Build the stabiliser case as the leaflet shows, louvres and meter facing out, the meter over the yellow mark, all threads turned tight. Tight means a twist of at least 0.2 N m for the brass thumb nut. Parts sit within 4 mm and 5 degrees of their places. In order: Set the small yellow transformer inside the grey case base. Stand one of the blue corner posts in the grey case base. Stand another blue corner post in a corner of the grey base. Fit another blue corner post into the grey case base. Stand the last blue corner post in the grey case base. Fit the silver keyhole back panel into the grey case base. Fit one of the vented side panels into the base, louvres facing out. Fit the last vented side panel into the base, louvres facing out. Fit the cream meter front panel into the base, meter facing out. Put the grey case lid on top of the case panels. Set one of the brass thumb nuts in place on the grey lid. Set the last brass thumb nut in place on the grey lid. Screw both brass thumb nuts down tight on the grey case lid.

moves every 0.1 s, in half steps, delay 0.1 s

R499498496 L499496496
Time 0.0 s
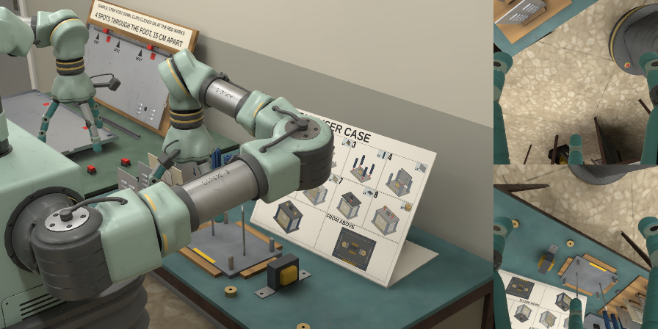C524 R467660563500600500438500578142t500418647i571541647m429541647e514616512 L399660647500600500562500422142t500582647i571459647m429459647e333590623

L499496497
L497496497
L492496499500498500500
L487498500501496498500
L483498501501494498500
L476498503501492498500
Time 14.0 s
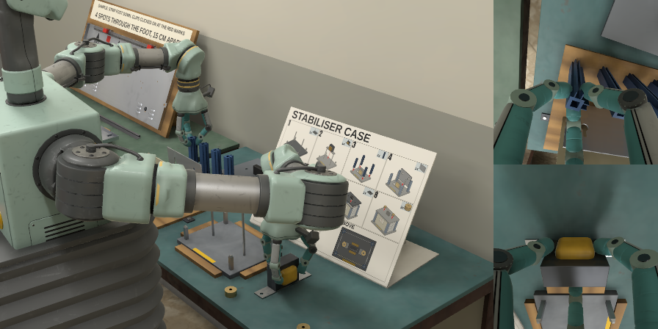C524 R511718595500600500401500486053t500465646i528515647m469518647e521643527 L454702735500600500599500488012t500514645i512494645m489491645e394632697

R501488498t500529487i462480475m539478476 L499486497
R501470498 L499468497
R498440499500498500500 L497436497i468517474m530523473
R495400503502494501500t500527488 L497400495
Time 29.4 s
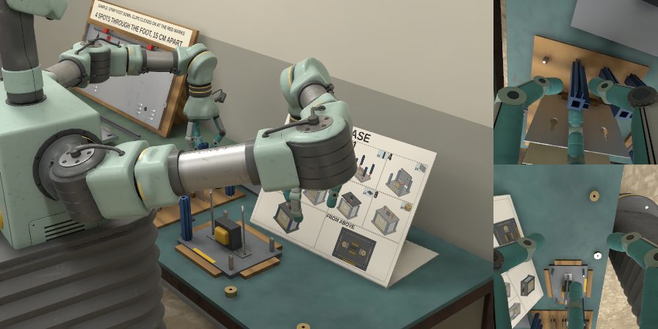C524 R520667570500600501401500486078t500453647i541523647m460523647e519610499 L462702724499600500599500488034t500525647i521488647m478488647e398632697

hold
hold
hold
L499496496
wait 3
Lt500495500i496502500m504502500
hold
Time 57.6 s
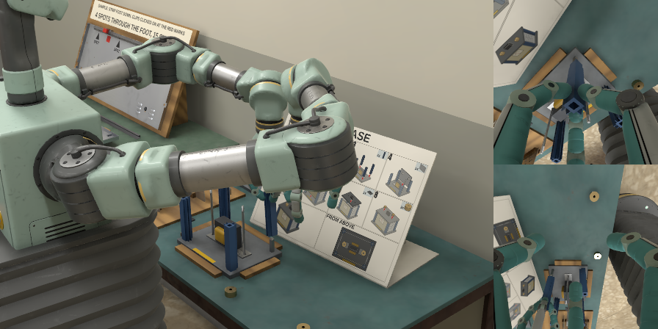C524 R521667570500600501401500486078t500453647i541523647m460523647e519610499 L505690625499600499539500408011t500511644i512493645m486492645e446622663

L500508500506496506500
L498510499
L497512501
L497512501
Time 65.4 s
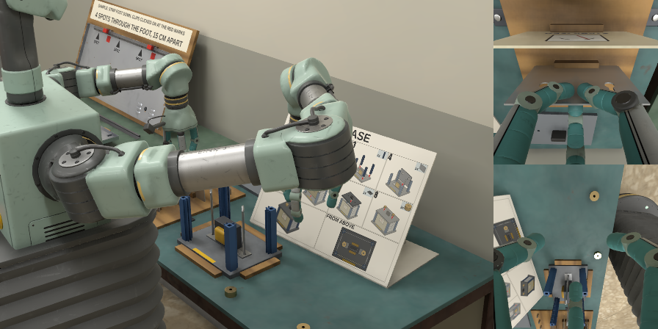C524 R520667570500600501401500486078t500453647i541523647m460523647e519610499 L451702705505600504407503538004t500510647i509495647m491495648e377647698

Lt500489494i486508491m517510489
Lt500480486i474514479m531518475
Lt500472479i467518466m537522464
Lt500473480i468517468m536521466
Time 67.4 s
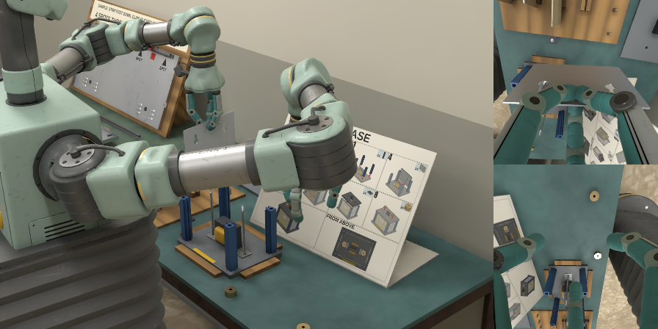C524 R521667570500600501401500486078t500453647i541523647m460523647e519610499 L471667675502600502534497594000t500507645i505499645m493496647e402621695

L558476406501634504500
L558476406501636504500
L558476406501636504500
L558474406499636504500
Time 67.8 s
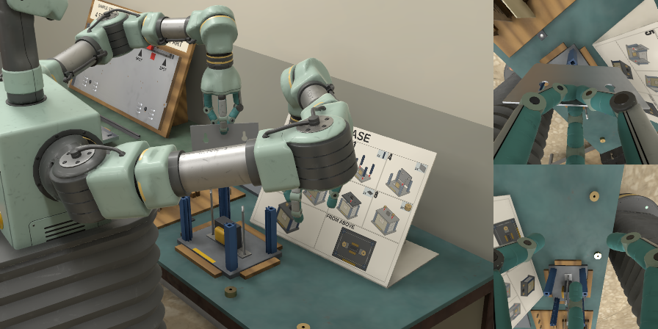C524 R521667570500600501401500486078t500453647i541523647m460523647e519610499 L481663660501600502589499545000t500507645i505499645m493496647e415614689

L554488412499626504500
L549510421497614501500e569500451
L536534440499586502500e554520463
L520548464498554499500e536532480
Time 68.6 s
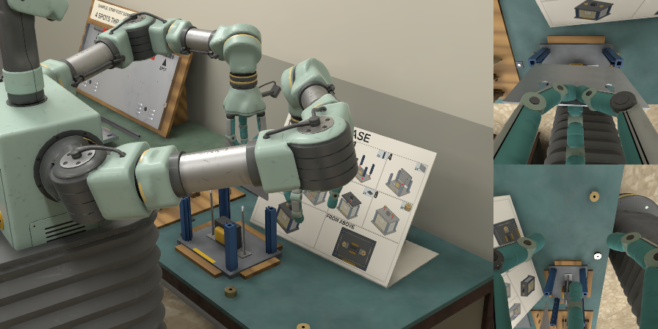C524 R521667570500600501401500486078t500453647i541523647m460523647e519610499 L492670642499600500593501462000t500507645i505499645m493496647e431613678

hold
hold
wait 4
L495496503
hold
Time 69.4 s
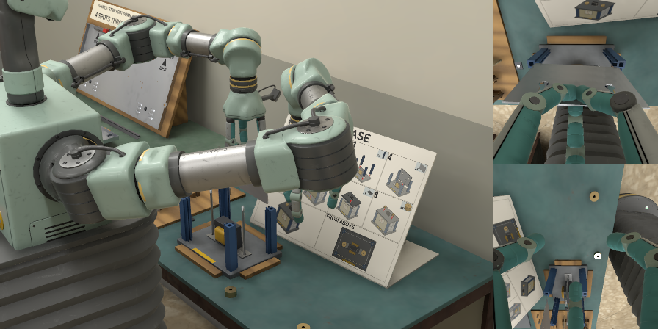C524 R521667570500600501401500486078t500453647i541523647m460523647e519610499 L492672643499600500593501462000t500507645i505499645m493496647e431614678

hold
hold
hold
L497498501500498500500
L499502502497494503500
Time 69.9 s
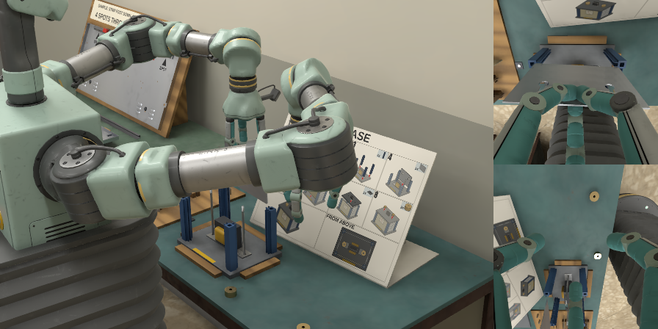C524 R521667570500600501401500486078t500453647i541523647m460523647e519610499 L492672643499600500593501462000t500507645i505499645m493496647e431614678

L499504502496492505500
L499508502494492504500
L499508502
L497510501
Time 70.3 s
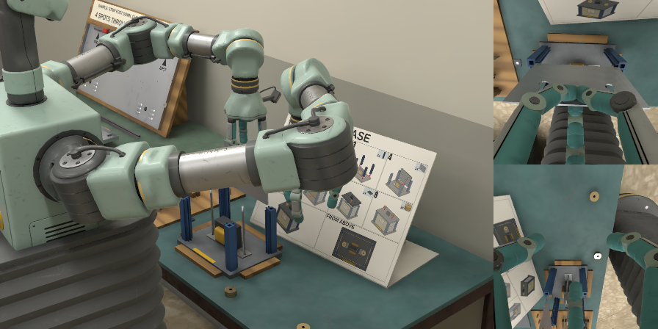C524 R521667570500600501401500486078t500453647i541523647m460523647e519610499 L492673643497600498594502466000t500507645i505499645m493496647e431615678

L497510501
L497512501
L498512499
L496512499
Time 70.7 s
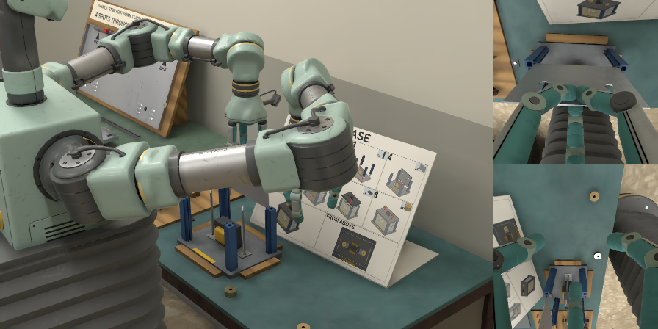C524 R521667570500600501401500486078t500453647i541523647m460523647e519610499 L492675643497600498594502466000t500507645i505499645m493496647e431617678

L496510499
hold
hold
hold
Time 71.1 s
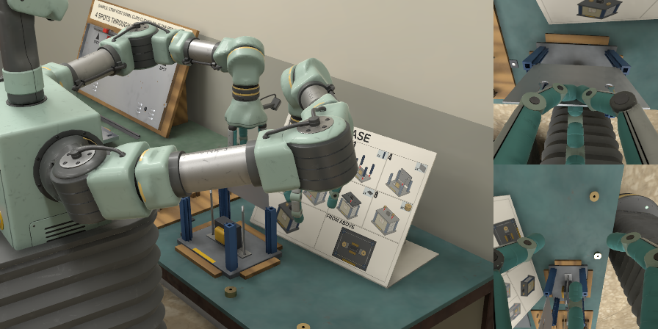C524 R521667570500600501401500486078t500453647i541523647m460523647e519610499 L492677643497600498594502467000t500507645i505499645m493496647e432618678

hold
L498512499
L497530501
L497552501
L497566501
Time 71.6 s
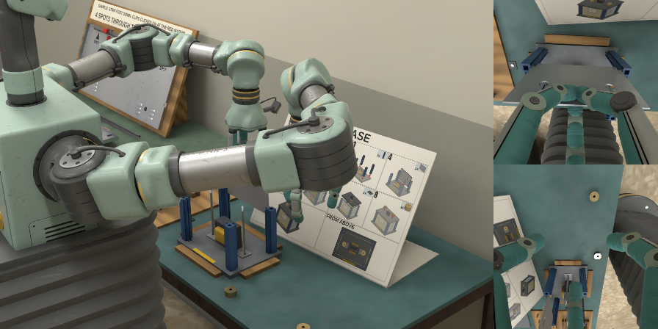C524 R521667570500600501401500486078t500453647i541523647m460523647e519610499 L492680643497600498594502467000t500507645i505499645m493496647e432619678

L497576501
L498578499
L498574499502500501500
L496566499
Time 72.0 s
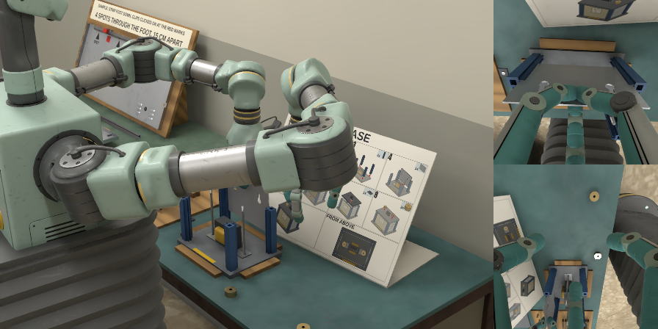C524 R521667570500600501401500486078t500453647i541523647m460523647e519610499 L492692643497600498594502467000t500507645i505499645m493496647e432627679

L497550501
L496534501
L498518499
hold
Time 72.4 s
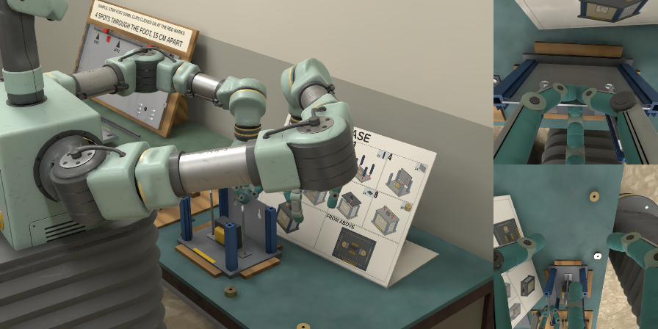C524 R521667570500600501401500486078t500453647i541523647m460523647e519610499 L492701644496600499594503467000t500507645i505499645m493496647e433633678

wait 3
Lt500480487i474514478m528517476
L496496501t500493496i490505494m511506494
Lt500501500i501500500m499500500
L497494501t500502500i502499500m498499500
L497478501t500503500i502498500m498499500
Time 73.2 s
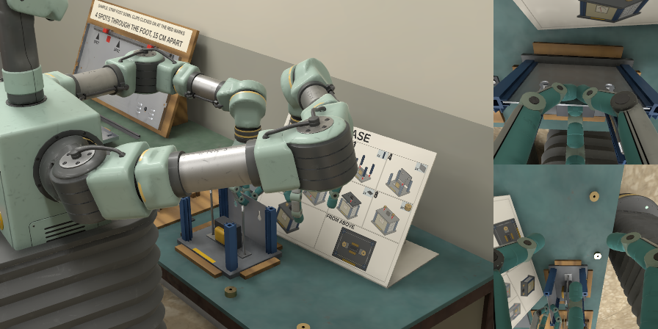C524 R521667570500600501401500486078t500453647i541523647m460523647e519610499 L492701643496600499594503467000t500508645i506498646m492495647e433633678

L495458503t500503499i503498499m498498499
L477430513t500512500i511493500m489494499
L455416529t500513501i513491501m487493499
L418432557498500499500t500511501m490495500
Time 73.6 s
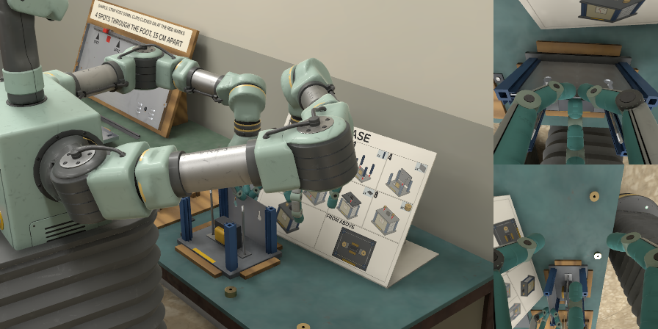C524 R521667570500600501401500486078t500453647i541523647m460523647e519610499 L492696644496600499594503466010t500513645i511496645m488493647e432630679

L390462580497502501500
L368490594e370504575
Re501498504 L362504600497504501500i501499500e357508569
L360508599
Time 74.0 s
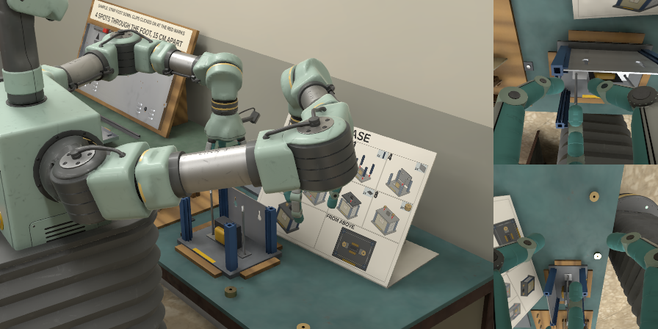C524 R521667570500600501401500486078t500453647i541523647m460523647e519610499 L477688655497600498594503466033t500524646i521488647m479488647e417625689

L360510599
L360508599499502502500
L360508599499502502500
L361510597497504501500
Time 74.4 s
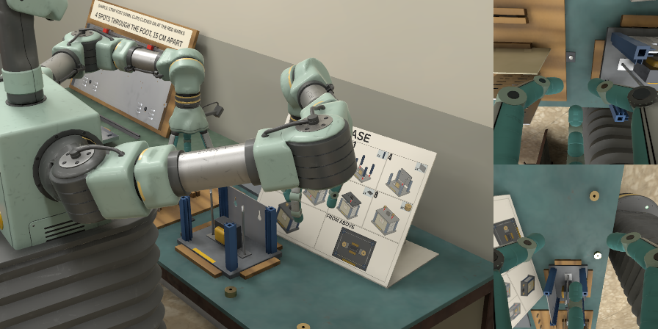C524 R521667570500600501401500486078t500453647i541523647m460523647e519610499 L455690671497600497593502465033t500524646i522488647m479488647e391626698

L368516594
L396534573
L429554548499502502500
L463560524
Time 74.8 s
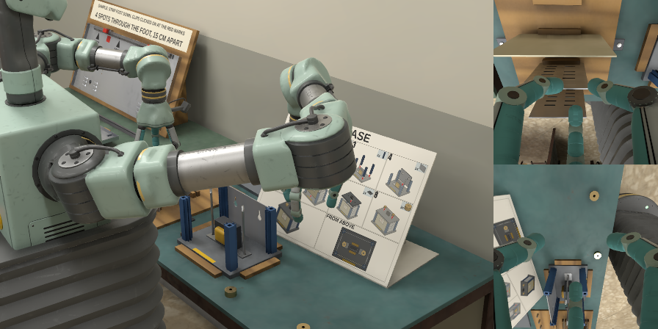C524 R520667570500600501401500486078t500453647i541523647m460523647e519610499 L434693686497600496593502463033t500524646i522488647m479488647e367627700

L484554510
L496534501
hold
hold
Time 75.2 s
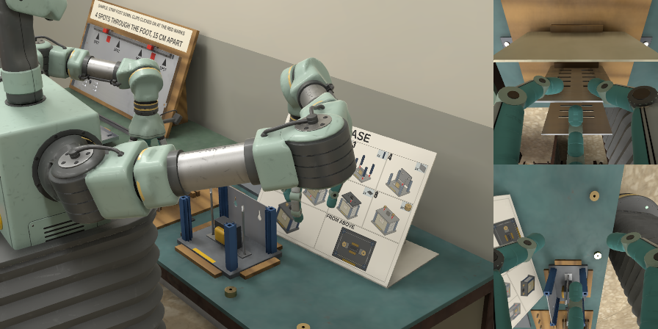C524 R521667570500600501401500486078t500453647i541523647m460523647e519610499 L429702690495600496593503462033t500524646i522488647m479488647e363630699

hold
hold
hold
hold
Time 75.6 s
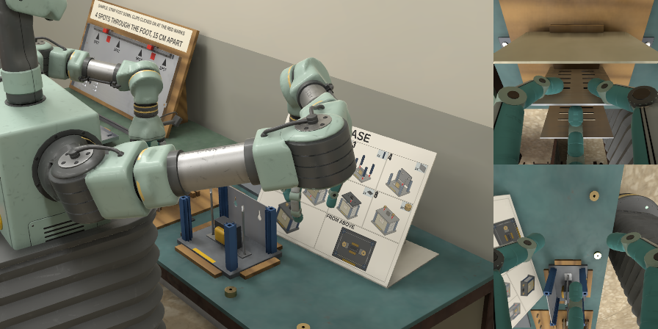C524 R520667570500600501401500486078t500453647i541523647m460523647e519610499 L429702690496600496593503462033t500524646i522488647m479488647e363630699

hold
L501496496
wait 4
L501498498t500496501i495502500m504503500
hold
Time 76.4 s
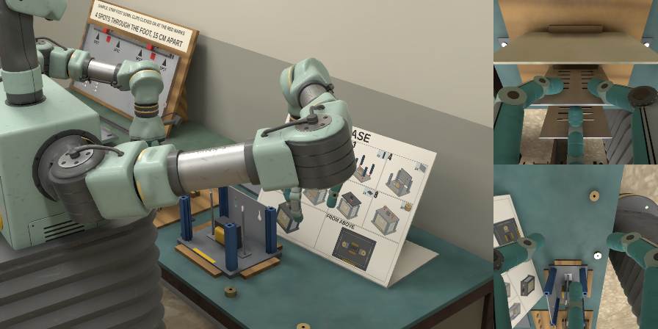C524 R520667570500600501401500486078t500453647i541523647m460523647e519610499 L430702689496600496593503462033t500524646i522488647m479488647e363630699

Lt500496500i495503500m505503500
Lt500494500i495503500m505502500
Lt500494500i495503500m505502500
Lt500495500i495503500m505503500
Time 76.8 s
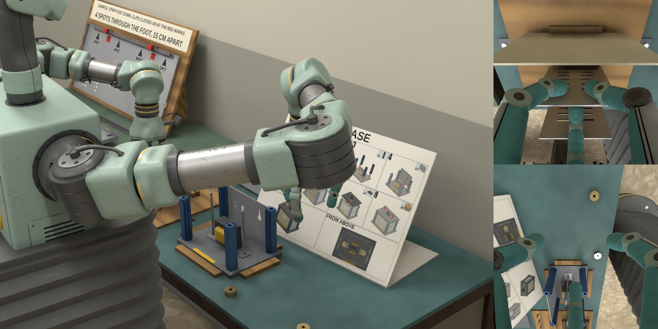C524 R520667570500600501401500486078t500453647i541523647m460523647e519610499 L430702690496600496593503462022t500519647i516490647m483491647e363630699

Lt500494500i495503500m505503500
Lt500494500i495503500m505503500
Lt500495500i495503500m505503500
Lt500494500i495503500m505503500
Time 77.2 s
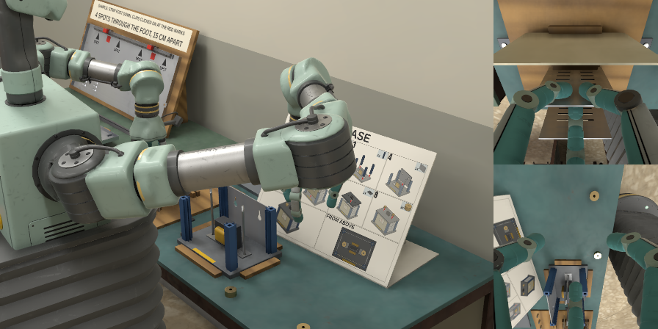C524 R520667570500600501401500486078t500453647i541523647m460523647e519610499 L430702690496600496593503462008t500512647i511494647m489494647e363630699

Lt500494499i495503499m501501499
Lt500494497i492504495m508505495
Lt500484489i479512484m522513484
Lt500476481i469518471m533519471
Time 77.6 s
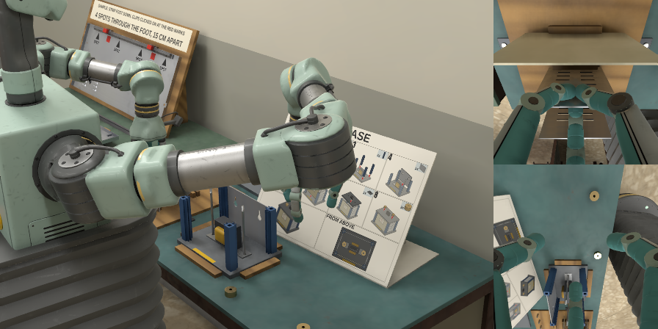C524 R520667570500600501401500486078t500453647i541523647m460523647e519610499 L430702689496600496593503462001t500507647i507496647m490494647e363630699

L499486497t500473479i467519467m535520466
L499470497m534520467
L499438496500498500500t500474481i468518469m534520468
L503404491500496500500
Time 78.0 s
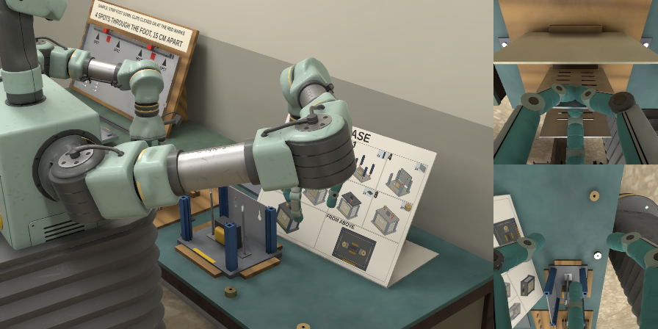C524 R520667570500600501401500486078t500453647i541523647m460523647e519610499 L430701689495600496593503462000t500505645i505497645m493495646e363630699

L516378478502488501500
L532364460502476501500
L555372434504462501500
L574396409504446501500
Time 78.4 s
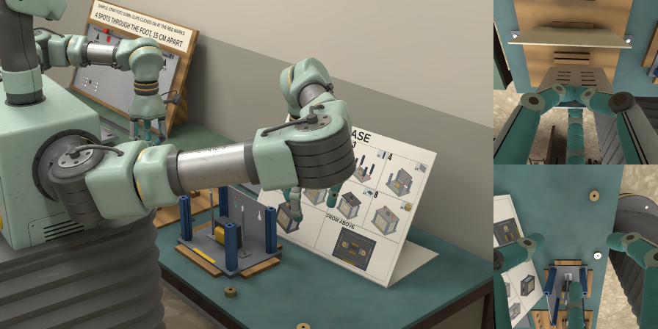C524 R520667570500600501401500486078t500453647i541523647m460523647e519610499 L432685687496600496595503468000t500505645i505497645m493495646e364624699

L591424391504436499500
L601448379504428499500
L606462375504424499500
L607470373503422499500
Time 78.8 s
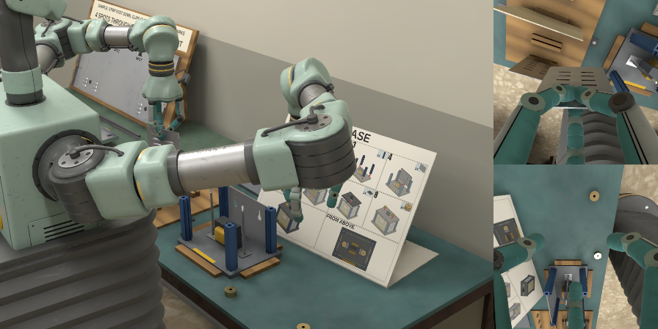C524 R521667570500600501401500486078t500453647i541523647m460523647e519610499 L445671672497600497600503499000t500505645i505497645m493495646e382618699

L607472373503420499500
L607472373503420497500
L608472371503422497500
L607472373503422497500
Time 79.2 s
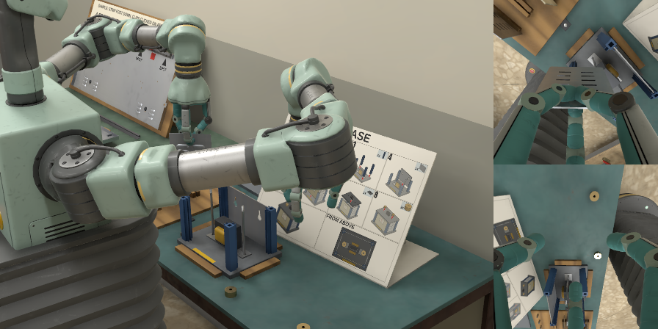C524 R521667570500600501401500486078t500453647i541523647m460523647e519610499 L463666652498600498591503541000t500505645i505497645m493495646e407618693

L607472373501422496500
L605472372501422496500
L598486381501426496500
L587508394501434496500
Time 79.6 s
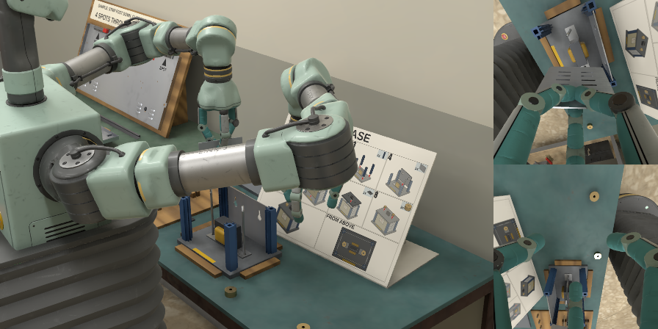C524 R521667570500600501401500486078t500453647i541523647m460523647e519610499 L481662632499600499566501575000t500505645i505497645m493495646e431617679

L566532421501450498500
L539546452501468498500
L515548480
L501540496
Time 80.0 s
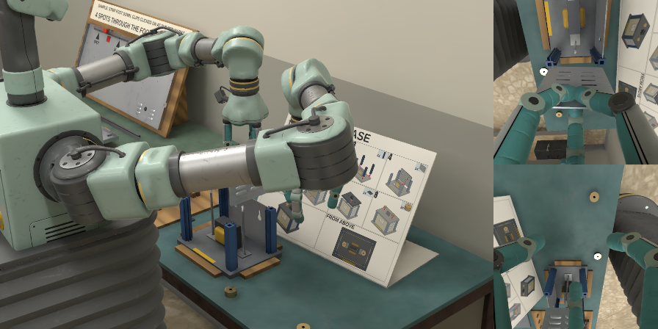C524 R521667570500600501401500486078t500453647i541523647m460523647e519610499 L493666617499600500540500592000t500505645i505497645m493495646e444620666

L496528501
L496514501
hold
hold
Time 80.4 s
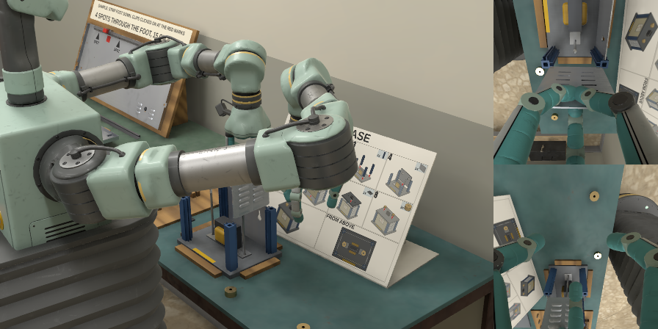C524 R521667570500600501401500486078t500453647i541523647m460523647e519610499 L494672616500600500537500593000t500505645i505497645m493495646e445624665

hold
hold
hold
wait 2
L495496503
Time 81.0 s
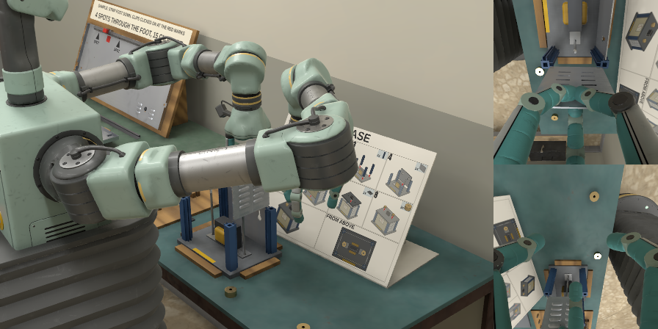C524 R521667570500600501401500486078t500453647i541523647m460523647e519610499 L494672616500600500537500593000t500505645i505497645m493495646e445625665

hold
hold
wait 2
L497500503498500499500
L496504505496500501500
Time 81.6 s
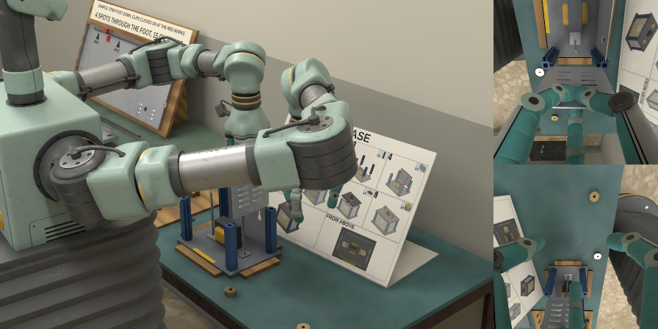C524 R521667570500600501401500486078t500453647i541523647m460523647e519610499 L494672617500600500537500593000t500505645i505497645m493495646e445625666

L496508505493500502500
L496510505493500502500
L494512504
L495512503
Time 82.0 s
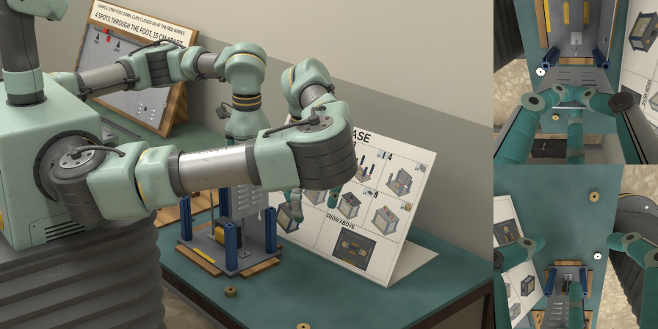C524 R521667570500600501401500486078t500453647i541523647m460523647e519610499 L494673617499600497537503593000t500505645i505497645m493495646e444626667

L496512501
L498512499
L498512499
L497512501
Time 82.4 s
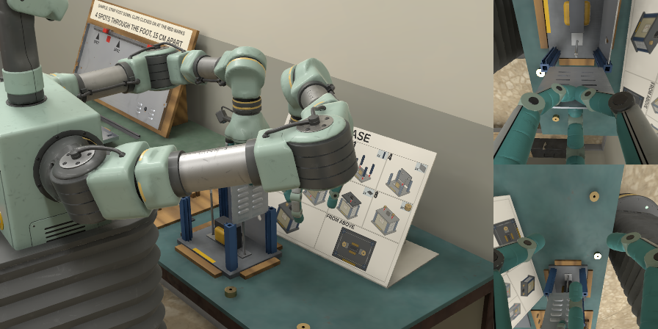C524 R521667570500600501401500486078t500453647i541523647m460523647e519610499 L493676617499600497537503593000t500505645i505497645m493495646e444628667

L496510501
hold
hold
hold
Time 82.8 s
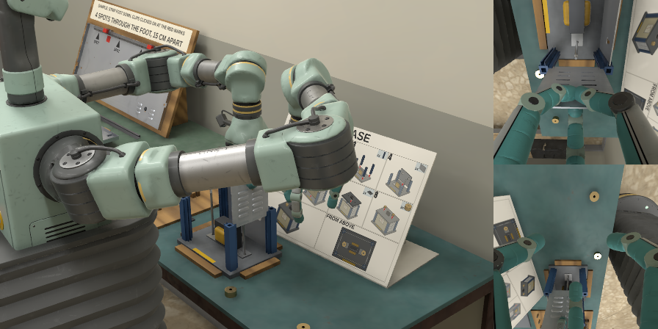C524 R521667570500600501401500486078t500453647i541523647m460523647e519610499 L493678617499600497537503593000t500505645i505497645m493495646e444630667

hold
L497512501
L497530501
L497552501500498500500
L497566501
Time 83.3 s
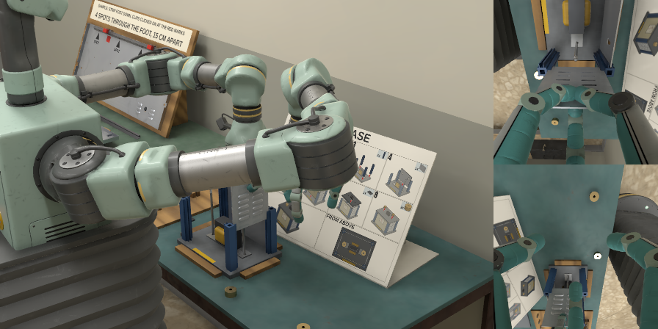C524 R521667570500600501401500486078t500453647i541523647m460523647e519610499 L493681617499600497537503593000t500505645i505497645m493495646e444631667

L498576499
L498578499
L498576499
L498566499
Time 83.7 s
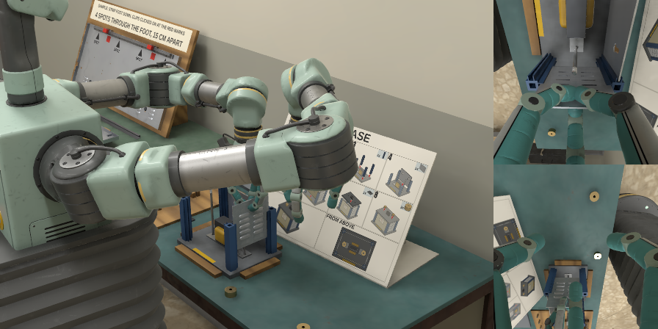C524 R521667570500600501401500486078t500453647i541523647m460523647e519610499 L494693617499600497536504593000t500505645i505497645m493495646e443639667

L498550499
L497534501
L497520501
hold
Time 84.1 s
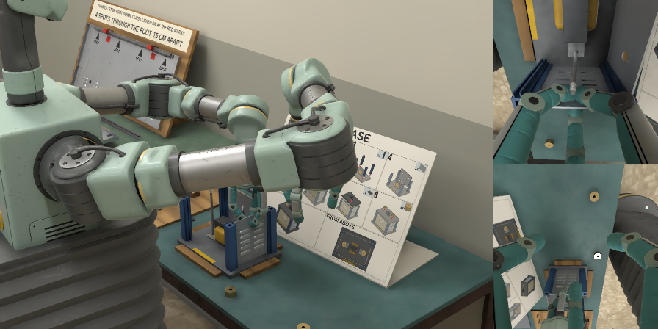C524 R521667570500600501401500486078t500453647i541523647m460523647e519610499 L494701617499600497536503593000t500505645i505497645m493495646e442645666

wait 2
L497498501t500486492i482510487m519511487
Lt500499500i499500500m501500500
L497496501t500501500i501499500m499499500
L497494501t500503500i502499500m498499500
L496480501t500503499i503499499m498499499
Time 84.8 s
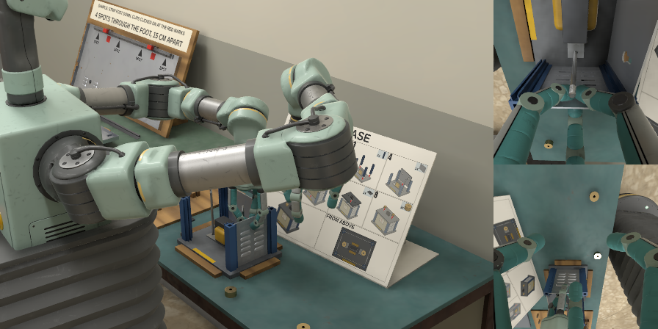C524 R521667570500600501401500486078t500453647i541523647m460523647e519610499 L494702617499600497536503593001t500507646i507496646m491494647e442646666

L493458502t500508500i507496500m494497499
L482426511498508499500t500517500i514492500m487493499
L463408528498520499500t500514501i512493501m489495500
L431422555498540499500m493497501e448450563
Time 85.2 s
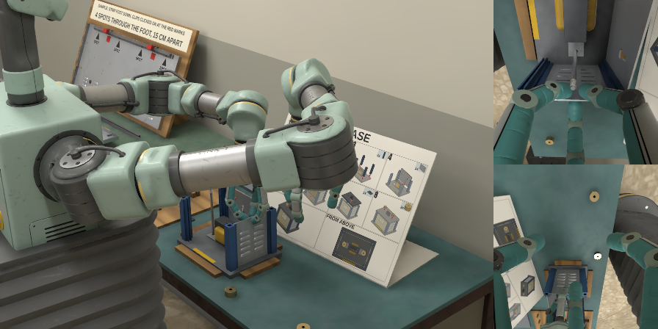C524 R521667570500600501401500486078t500453647i541523647m460523647e519610499 L493697618499600497537503593016t500516646i513493646m485491646e442643667

L400450581500558500500m498499501
L379478599500570500500
L368490606500576500500i501499500
L366496606498576499500
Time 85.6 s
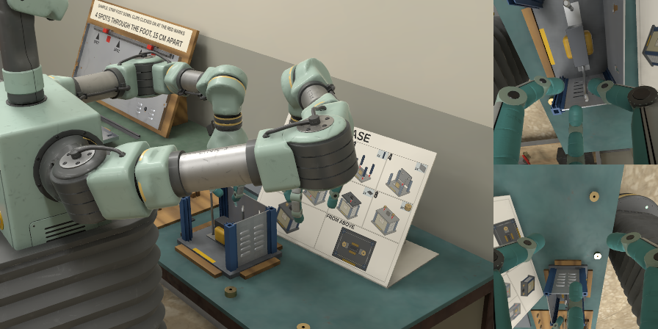C524 R521667570500600501401500486078t500453647i541523647m460523647e519610499 L481687628499600496560504580033t500525646i521488646m478488647e431635679

L366498606498578499500
L367498604498578499500
L368498606497578501500
L369500604497578501500
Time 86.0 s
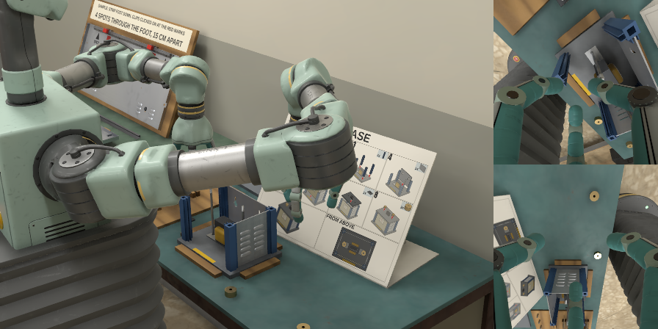C524 R521667570500600501401500486078t500453647i541523647m460523647e519610499 L460687646499600496588503547034t500525646i522488646m478488647e407631694

L368500606498578499500
L369500604498578499500
L369502604498578499500
L375514600498576499500
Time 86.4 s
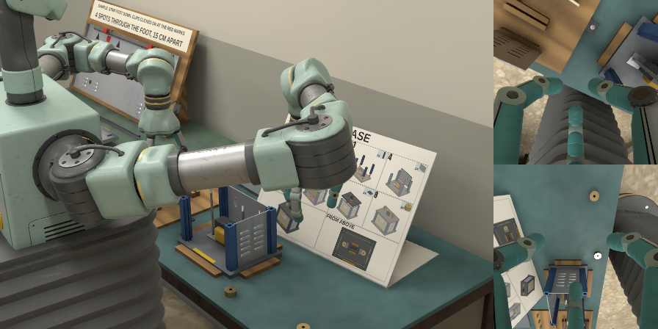C524 R521667570500600501401500486078t500453647i541523647m460523647e519610499 L439687663497600496600503506034t500525646i522488646m478488647e379627700

L384532590498570499500
L416556565500552500500
L450572538500532500500
L479572514
